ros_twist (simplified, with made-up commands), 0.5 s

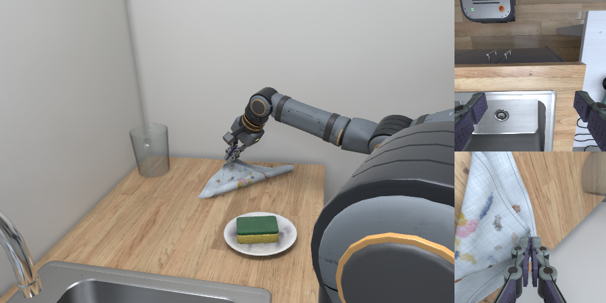R 704 -545 78, 51 -27 -82, 73 -37 58, 1. L 402 336 236, 0 0 -100, 0 100 0, 106. Camera 440 455 546, 24 -88 -40, -97 -24 -6

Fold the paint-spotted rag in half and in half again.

right_twist: {linear: {x: 0.114, y: 0.101, z: -0.017}, angular: {x: -0.67, y: 0.10, z: 0.83}}
right_gripper: {position: 0.000}
left_twist: {linear: {x: 0.001, y: 0.000, z: 0.000}, angular: {x: 0.00, y: 0.00, z: 0.00}}
left_gripper: {position: 0.106}
